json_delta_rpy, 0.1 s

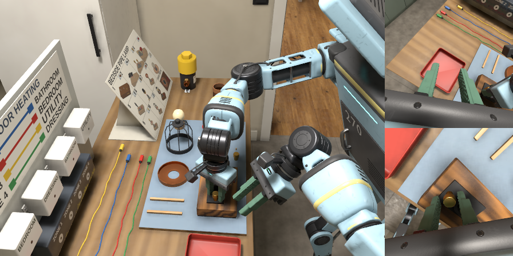R 534 11 85, -1 0 -100, 65 -76 0, 30. L 506 178 240, 71 6 -71, 8 -100 0, 35. Base. Camera 680 700 927, -10 -76 -64, -99 16 -4

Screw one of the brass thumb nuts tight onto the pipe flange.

{"right": {"rotation": {"roll": 0.0, "pitch": 0.0, "yaw": -8.3}, "grip": 0.09}}
